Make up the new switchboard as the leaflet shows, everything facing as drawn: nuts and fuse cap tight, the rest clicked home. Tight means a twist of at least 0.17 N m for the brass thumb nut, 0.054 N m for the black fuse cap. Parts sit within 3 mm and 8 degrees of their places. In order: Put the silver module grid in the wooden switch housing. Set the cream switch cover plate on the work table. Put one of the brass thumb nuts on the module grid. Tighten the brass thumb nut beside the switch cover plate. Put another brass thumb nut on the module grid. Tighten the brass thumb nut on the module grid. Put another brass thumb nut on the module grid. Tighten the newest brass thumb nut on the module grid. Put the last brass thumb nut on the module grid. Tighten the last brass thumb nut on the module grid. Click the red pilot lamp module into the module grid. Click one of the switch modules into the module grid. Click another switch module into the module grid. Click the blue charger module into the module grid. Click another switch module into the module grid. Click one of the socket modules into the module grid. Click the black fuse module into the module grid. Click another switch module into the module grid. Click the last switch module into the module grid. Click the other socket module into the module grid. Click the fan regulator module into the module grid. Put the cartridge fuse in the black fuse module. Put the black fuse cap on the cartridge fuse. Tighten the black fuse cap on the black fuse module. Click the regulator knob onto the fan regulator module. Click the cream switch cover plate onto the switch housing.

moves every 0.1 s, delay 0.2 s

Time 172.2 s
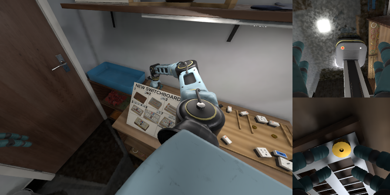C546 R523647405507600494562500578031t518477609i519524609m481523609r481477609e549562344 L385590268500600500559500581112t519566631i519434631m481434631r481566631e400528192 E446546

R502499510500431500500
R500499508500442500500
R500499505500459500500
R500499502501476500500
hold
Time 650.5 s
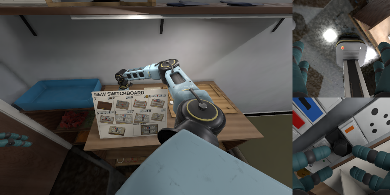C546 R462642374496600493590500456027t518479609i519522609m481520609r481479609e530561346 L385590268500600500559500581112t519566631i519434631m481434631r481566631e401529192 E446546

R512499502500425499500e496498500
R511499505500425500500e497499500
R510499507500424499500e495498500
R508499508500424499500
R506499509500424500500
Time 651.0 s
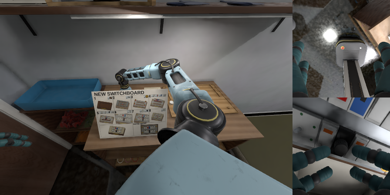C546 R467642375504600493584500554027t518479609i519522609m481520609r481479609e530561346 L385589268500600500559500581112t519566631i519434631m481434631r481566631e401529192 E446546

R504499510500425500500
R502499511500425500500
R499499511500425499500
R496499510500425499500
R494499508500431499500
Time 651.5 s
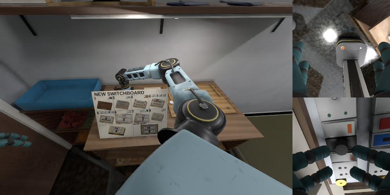C546 R470642380508600501486500599027t518479609i519522609m481520609r481479609e530561346 L385589268500600500559500581112t519566631i519434631m481434631r481566631e401529192 E446546

R494499506500442500500
R496499504500458500500
hold
hold
hold
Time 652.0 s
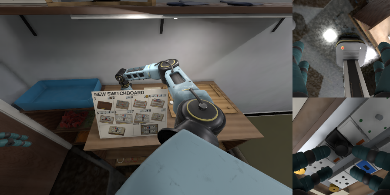C546 R468642383506600507420500561027t518479609i519522609m481520609r481479609e529561346 L386590268500600500559500581112t519566631i519434631m481434631r481566631e401529192 E446546

R500499499
hold
Rt500505500i500495500m500496500r500505500
R501499499501501500500
R501499498501502500500i500495500m500496500r500505500
R501499498500504500500t500501500i500499500m500499500r500501500
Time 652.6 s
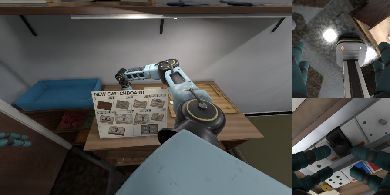C546 R467642383505600507415500553021t518482609i519519609m481518608r481482609e529561346 L385589268500600500559500581112t519566631i519434631m481434631r481566631e401529192 E446546

R501499498500506500500t500502499i500497498m500497499r500503498
R502499497500515500500t500503498i500494497m500495498r500505497
R504499496500526501500t500504498i500493496m500494497r500506496
R505499493500542501500t500504498m500495497r500505497e498496500
R506499491500557501500i500494497m500496498r500504499e498497500
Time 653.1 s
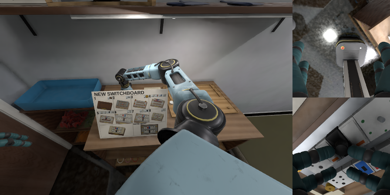C546 R468642383506600507421500561014t518485608i519515608m481514607r481486607e529561346 L386590268500600500559500581112t519566631i519434631m481434631r481566631e401529192 E446546

R506499488500566500500t500502500i500497499m500500501r500500501
R504499487500571500500t500501500
R502499486500572500500
R500499487500573500500
R497499487500573500500i500498499m500501501r500499501
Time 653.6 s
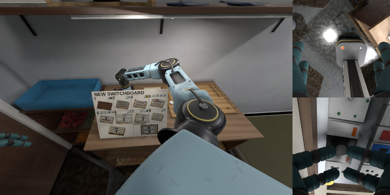C546 R469642379508600501489500599012t518486608i519515608m481511607r481489606e530561346 L386590268500600500559500581112t519566631i519434631m481434631r481566631e401529192 E446546

R495500488500573500500m500502501r500498501
R493500489500573500500t500500501
R491500491500573500500i500499499e496500500
R490499493500573500500i500499500r500499501e496498500
R489499496500573500500t500501499
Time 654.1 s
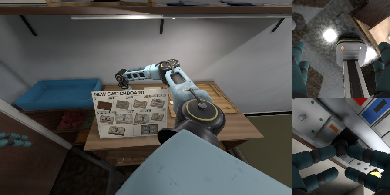C546 R467642375505600493584500555013t519485609i519515608m481513608r481487607e530562346 L385590268500600500559500581112t519566631i519434631m481434631r481566631e401529192 E446546

R489499498500574500500
R489500500500574500500
R490500503500573500500
R491500505500573500500t500502500i500497499m500499500r500501500
R492499507500573501500t500502499r500502499
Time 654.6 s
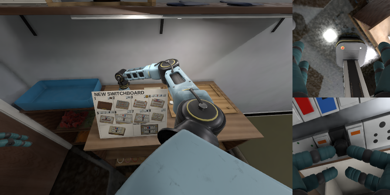C546 R463642374497600492595500468013t518485608i519515609m481513608r481487608e529561346 L386590268500600500559500581112t519566631i519434631m481434631r481566631e401529192 E446546

R494499508501573501500e496497501
R496500509501573501500t500502499i500498499
R498500510500573500500r500499500
R501500510500574501500t500501500i500499500m500501500
R503499510500574500500r500499501
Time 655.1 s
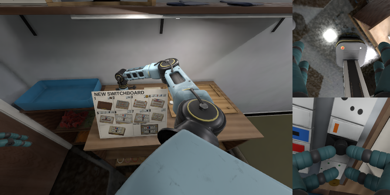C546 R460642378492600498524500403012t518486608i519514608m481512608r481488607e529560346 L386589268500600500559500581112t519566631i519434631m481434631r481566631e401529192 E446546

R505499510500574501500r500499501
R507500509500573500500
R509500507501573500500
R510500506501571500500e495496500
R509500504501562500500e498497499
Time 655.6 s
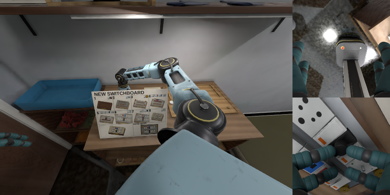C546 R461642383495600506424500435013t518485609i519514609m481513608r481487608e529560347 L385589268500600500559500581112t519566631i519434631m481434631r481566631e400529192 E446546

R508500503501550501500i500499500m500500501e498497500
R506500501500532500500
hold
R502500500500506500500i500499500m500501500
Ri500500501r500499500
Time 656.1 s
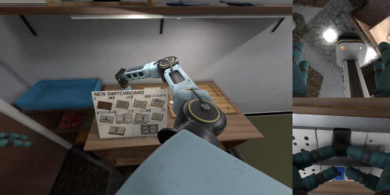C546 R464642384499600509400500492012t518486609i519514609m481513608r481487608e528559347 L385589268500600500559500581112t519566631i519434631m481434631r481566631e401529193 E446546

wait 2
R500500499500499500500t501500500i500500499
R500500499500498500500t500499500r500501500
R500500499500495500500t500498500i500502500m500502500r500498500
R499500499500492500500t500496500i500504500m500504500r500496500
R498500499500484500500t500494500i500506500m500506500r500493500
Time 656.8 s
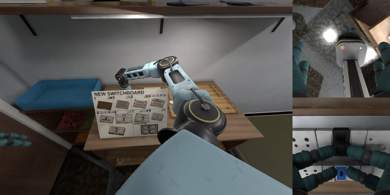C546 R464642384500600509400500494013t519485609i519515608m481514608r481486608e528559347 L385589268500600500559500581112t519566631i519434631m481434631r481566631e401529193 E446546

R496499498500474500500i500506500
R494498496500459500500
R492498494500446500500i500501501m500502501r500498501
R492498493500437500500
R493499491500433500500t500500501
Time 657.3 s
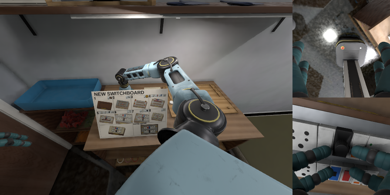C546 R463642384498600508405500469026t519479609i519521609m481520608r481480608e528559346 L385589268500600500559500581112t519566631i519434631m481434631r481566631e401529192 E446546

R494499490500432500500
R496499489500432500500
R498499488500432500500e497499500
R500499488500433500500e497499500
R501499489500441501500
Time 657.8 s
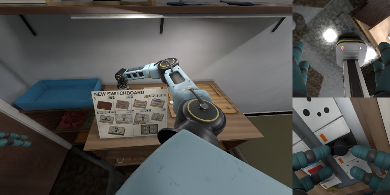C546 R460642381492600503465500406026t519479609i519521609m481521609r481479609e529560346 L385589268500600500559500581112t519566631i519434631m481434631r481566631e401528192 E446546

R501499491500453501500
R501499494500471500500
R501499496500485500500
hold
hold
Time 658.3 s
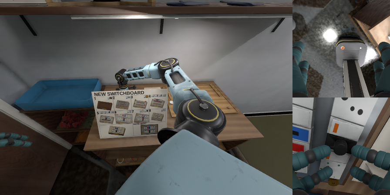C546 R460642377492600497540500408026t519479609i519521609m481521609r481479609e529560346 L385590268500600500559500581112t519566631i519434631m481434631r481566631e401529192 E446546

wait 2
R501500499
R501501499
R501502499
R500502499
hold
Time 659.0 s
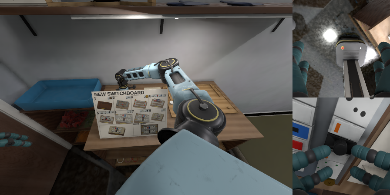C546 R460643377492600496542500409026t519479609i519521609m481521609r481479609e529561346 L385590268500600500559500581112t519566631i519434631m481434631r481566631e401529192 E446546

hold
hold
Rt500506500i500494500m500494500r500506500
Rt500502499i500498499m500498499r500502499
Rt500503498i500495497m500495497r500505497
Rt500505500i500495500m500495500r500505500
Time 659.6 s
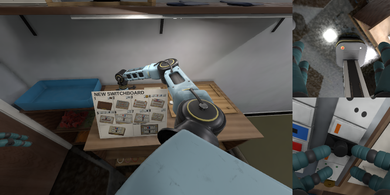C546 R460643377492600496542500409024t519480609i519520609m481520609r481480609e529561346 L386590268500600500559500581112t519566631i519434631m481434631r481566631e401529192 E446546

Rt500505500
Rt500500501
Rt500498500i500502501m500496501r500504501
R501500498t500503498i500497497m500498498r500502498
Rt500506496i500494495m500495496r500505496
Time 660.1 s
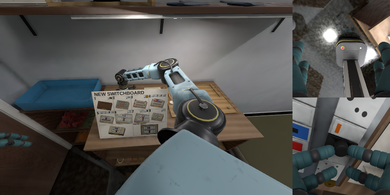C546 R460643377492600496542500409015t519484610i519515610m481514609r481486609e529561346 L386590268500600500559500581112t519566631i519434631m481434631r481566631e401529192 E446546

Rt500508496i500491494m500494495r500506495
hold
hold
hold
R500499499500503500500
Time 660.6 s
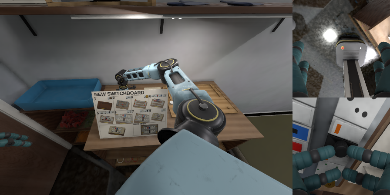C546 R460643377492600496542500409013t519485608i519514608m481508605r481492605e529561346 L386590268500600500559500581112t519566631i519434631m481434631r481566631e401529192 E446546

R500499499500507500500
R500499500501512500500
R500499501501517500500
R500499502501522500500
R500499502500526500500
R500499503500528500500
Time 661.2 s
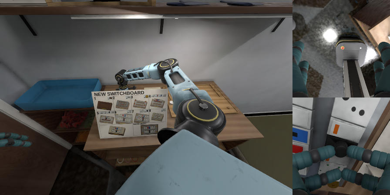C546 R460643377492600497533500406013t519485609i519514608m481507605r481493605e529561346 L386590268500600500559500581112t519566631i519434631m481434631r481566631e401529192 E446546

R500499503500528500500
R501499503500529500500
R501499503500528500500
R501499503500527501500
R501499502501524501500
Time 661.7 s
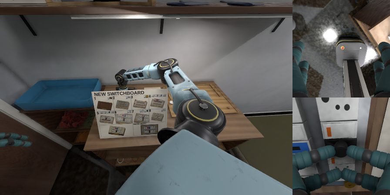C546 R460643379492600500497500400013t519485609i519514608m481507605r481493605e528561346 L386590268500600500559500581112t519566631i519434631m481434631r481566631e401529192 E446546

R501499501501517500500
hold
R500499499500504500500
hold
hold
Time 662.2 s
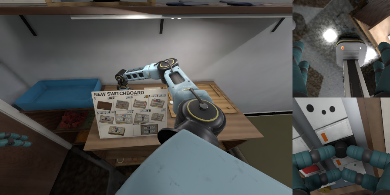C546 R460643381492600503468500405013t519485609i519514608m481507605r481493605e528561346 L385589268500600500559500581112t519566631i519434631m481434631r481566631e400529192 E446546

hold
Rt500503499i500496498
Rt500499500i500500499m500501500r500501500
Rt500498500i500502500m500502500r500498500
Rt500496500i500504500m500504500r500495500
R500499499t500493499i500508500m500511501r500488501
Rt500492500i500508501m500511503r500488503
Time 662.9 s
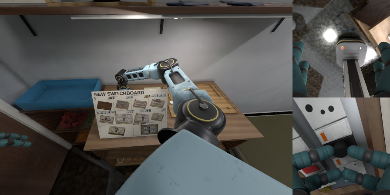C546 R460643381492600503468500405016t519483609i519516608m481508605r481493605e528561346 L385590268500600500559500581112t519566631i519434631m481434631r481566631e400529192 E446546

Rt500496500i500504500m500510503r500490503
Rt500500501i500501501m500506503r500494503
Rm500504502
Rt500501500
Rr500499501
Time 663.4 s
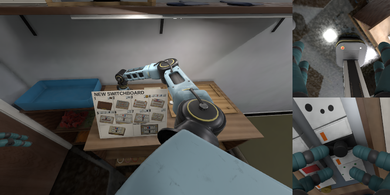C546 R460643381492600503467500405028t519478609i519522609m481522609r481479609e528561346 L385590268500600500559500581112t519566631i519434631m481434631r481566631e401529192 E446546

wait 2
R500499498500493500500t500501500i500499500m500499500
R500499496500487500500
R500499495500480500500
R500499494500475500500
R500499494500473500500
R500499494500473500500
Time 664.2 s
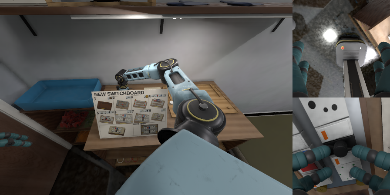C546 R460643380492600502478500402026t519479609i519521609m481521609r481479609e529561346 L385590268500600500559500581112t519566631i519434631m481434631r481566631e401529192 E446546

R501499495500475500500
R501499496500479500500
R501499497500486500500
hold
hold
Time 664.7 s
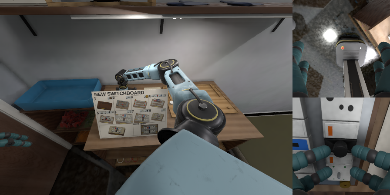C546 R460643378492600499513500401026t519479609i519521609m481521609r481479609e529561346 L385590268500600500559500581112t519566631i519434631m481434631r481566631e401529192 E446546

hold
hold
Rt500506500i500494500m500494500r500506500
Rt500504500i500497500m500498500r500503500
Rt500502499i500496498m500496498r500504498
Rt500505500i500495500m500495500r500505500
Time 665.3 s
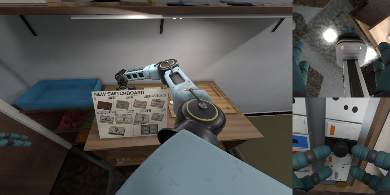C546 R460643378492600498519500402025t519480609i519521609m481520609r481479609e529562346 L385590268500600500559500581112t519566631i519434631m481434631r481566631e401529192 E446546

Ri500495500r500505500
hold
Rt500498500i500501500m500496501r500505500
Rt500502498i500497498m500499499r500502499
Rt500505497i500493496m500496497r500504497
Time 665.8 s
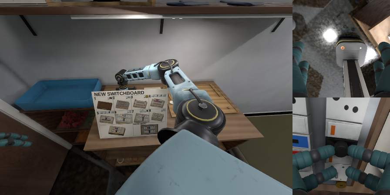C546 R460643378492600498519500402014t519485610i519515610m481514609r481486609e529562346 L386590268500600500559500581112t519566631i519434631m481434631r481566631e401529192 E446546

Rt500508496i500490494m500494495r500506495
hold
hold
Rr500502499
R500499498501503500500r500501500
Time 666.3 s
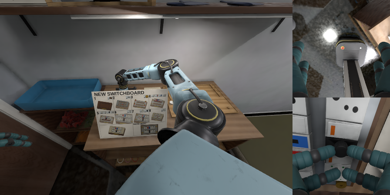C546 R460643378492600498519500402013t519485609i519514609m481508605r481492605e529562346 L386590268500600500559500581112t519566631i519434631m481434631r481566631e401529192 E446546

R500499499501506500500
R500499500500512500500
R500499501500517500500
R500499502500521500500e498497499
R500499502501524500500
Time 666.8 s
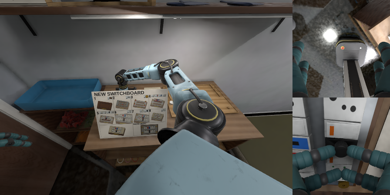C546 R460643378492600499512500401013t519485609i519514609m481507605r481493605e529562346 L386590268500600500559500581112t519566631i519434631m481434631r481566631e401529192 E446546

R500499502501524500500
R501499502500523500500
R501499502500521500500
R501499501500518501500
R501499500500513500500
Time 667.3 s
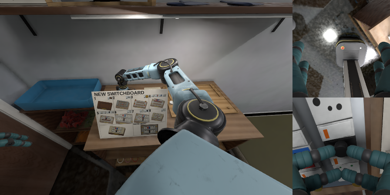C546 R460643380492600502481500402013t519485609i519514609m481507605r481493605e528561346 L386590268500600500559500581112t519566631i519434631m481434631r481566631e401529192 E446546

hold
hold
hold
hold
Rt500505497i500493496m500499500
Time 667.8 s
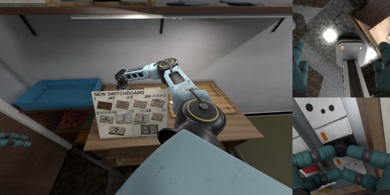C546 R460643380492600502468500405014t519485609i519515609m481507605r481493605e528561346 L385590268500600500559500581112t519566631i519434631m481434631r481566631e401529192 E446546

Rt500502499i500498499
Rt500499500i500501500m500501500r500499500
Rt500497500i500503500m500503500r500497500
Rt500495500i500505500m500506500r500494500
Rt500492499i500509499m500512502r500488502
Ri500506500m500511503r500489503
Rt500498500i500503500m500509503r500491503
hold
Rr500497501
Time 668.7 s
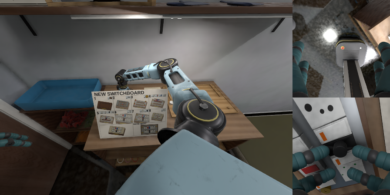C546 R460643380492600502468500405030t519476609i519522609m481518607r481482607e528561346 L386590268500600500559500581112t519566631i519434631m481434631r481566631e401529192 E446546

Rm500502501r500498501
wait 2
R501488499t500505500i500495500m500495500r500504500
R502477499m500495500
R509464499t500505500i500495500r500505500
R520458499t500505500i500495500m500495500r500505500
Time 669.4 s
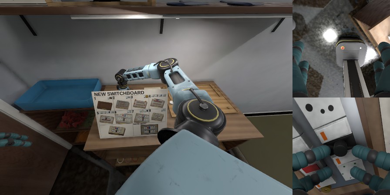C546 R460641380492600503468500405022t519481609i519519609m481519609r481481609e529560346 L386590268500600500559500581112t519566631i519434631m481434631r481566631e401529192 E446546

R541467500500501499500t500501500i500499500m500499500r500501500
R561480500t500503498i500495498m500495498r500504498
R577492501499501498500t500501500i500499500m500500501r500500501
R583497501499501497500t500503498i500496498m500496498r500504498
R586499501498501497500t500505497i500493496m500493496r500507496
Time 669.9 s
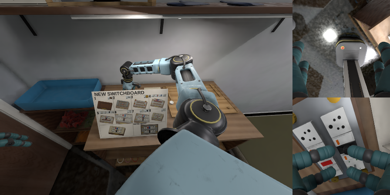C546 R476630381493600503467501406013t519486608i519514608m481514608r481485608e547556345 L386590268500600500559500581112t519566631i519434631m481434631r481566631e401529192 E446546

R586500500498502497500t500500501i500501501m500500501r500500501
R586500500498502497500i500501502r500499502
R586500500499502497500
R586500500499501497500e547505465
R586500500499501497500e543505464
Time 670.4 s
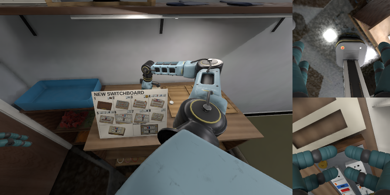C546 R506630382495600502465500406010t519487609i519513608m481513608r481487608e567556338 L385590268500600500559500581112t519566631i519434631m481434631r481566631e400529192 E446546

R585501500499501497500e537506465
R583504499498501497500e531504467
R570516499499501497500e521502476
R553528499499501497500e511503486
R532533499
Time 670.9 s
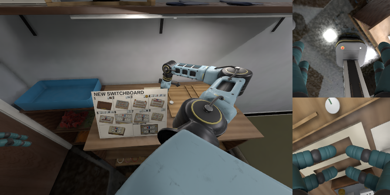C546 R541631382498600501464500407011t519486609i519513609m481514609r481486609e586558321 L385589268500600500559500581112t519566631i519434631m481434631r481566631e400529193 E446546

R516530500
R506520499
R502510499
R501503498
hold
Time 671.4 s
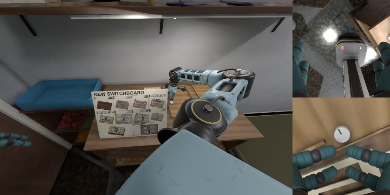C546 R549642382500600500463500407011t519486609i519513609m481514609r481486609e586559320 L385590268500600500559500581112t519566631i519434631m481434631r481566631e400529192 E446546

hold
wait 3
R499499500
hold
hold
hold
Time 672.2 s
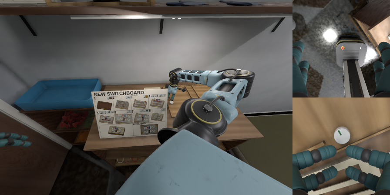C546 R549642383500600500463500407011t519486609i519513609m481514609r481486609e586559321 L385590268500600500559500581112t519566631i519434631m481434631r481566631e400529193 E446546

hold
Rt500504506i500495502
hold
Rt500502507i500495502
Rt500497507i500498503
Rt500494508i500500504
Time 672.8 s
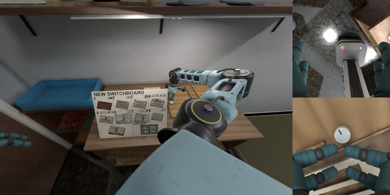C546 R549642383500600500463500407005t519489615i519510611m481514609r481486609e586559321 L385590268500600500559500581112t519566631i519434631m481434631r481566631e400529193 E446546

Rt500493507i500501504
Rt500492507i500502504
Rt500491506i500503504
Rt500491506i500503504
Rt500491505i500503504
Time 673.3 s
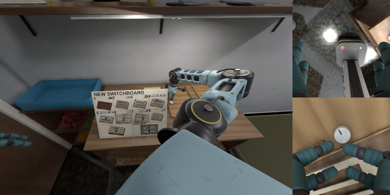C546 R549642383500600500463500407014t519480625i519510616m481514609r481486609e586559321 L385590268500600500559500581112t519566631i519434631m481434631r481566631e400529193 E446546

Ri500504504
Rt500497501i500504504
Ri500504504
Ri500504504
Ri500504503
Ri500504503
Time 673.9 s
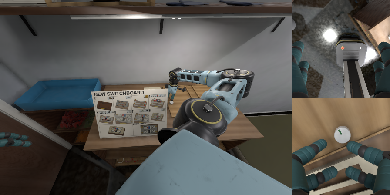C546 R549642383500600500463500407031t519470631i519517623m481514609r481486609e586559321 L385590268500600500559500581112t519566631i519434631m481434631r481566631e400529193 E446546

Ri500504503
Ri500504503
Ri500504503
Ri500505503
Ri500505503
Ri500505502
Ri500504502
hold
R500503498
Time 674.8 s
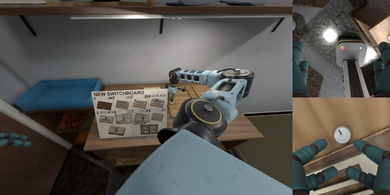C546 R549642383500600500463500407042t519470631i519528630m481514609r481486609e586559321 L385590268500600500559500581112t519566631i519434631m481434631r481566631e400529193 E446546

R500511497
R500518497
R500520497
R500518498
R501514498
R501510498
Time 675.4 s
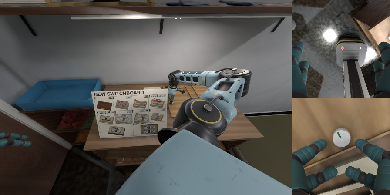C546 R549647382500600500463500407043t519470631i519530631m481514609r481486609e584559322 L385590268500600500559500581112t519566631i519434631m481434631r481566631e400529193 E446546

hold
hold
hold
R500499499
hold
